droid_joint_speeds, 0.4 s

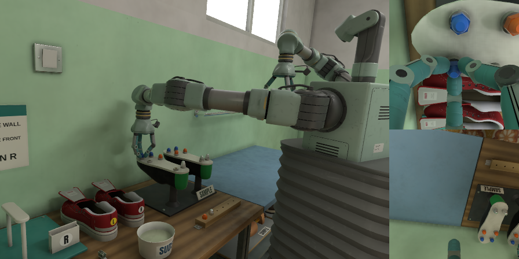R joints 116 22 -75 105 -109 134 131, 379 -59 444, 0 0 -100, 0 100 0, 142, tips 0 -82 147, 71 41 147, -71 41 147. L joints 94 45 -104 48 -111 101 -151, 603 472 183, 0 0 -100, -54 -84 0, 11, tips 0 13 147, 12 -7 146, -12 -7 147. Torso joints 369. Base. Camera -408 834 483, 84 -51 -17, -50 -86 6

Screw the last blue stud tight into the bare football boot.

[0.00, 0.00, 0.00, 0.00, 0.00, 0.00, 0.00, 0.00, 0.000, 0.000, 0.000, 0.000, 0.000, 0.000, 0.000, 0.000, 0.000, -0.01, 0.00, 0.03, 0.01, -0.03, 0.02, 0.45, 0.91, 0.000, 0.032, 0.014, 0.031, -0.018, 0.015, -0.034, -0.023, 0.018, 0.000, 0.000, 0.000, 0.000]
